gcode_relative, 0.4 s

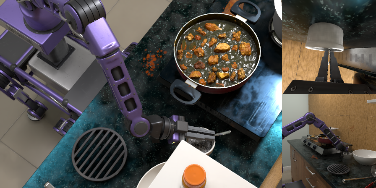R 745 -51 60, 74 51 -45, -57 82 0, 5. Camera 928 -499 1444, -29 29 -91, 81 58 -7

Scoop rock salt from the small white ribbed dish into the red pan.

G91 G1 X-5.6 Y-3.3 Z-4.2 A-4.5 B6.3 C-0.3 S0.2
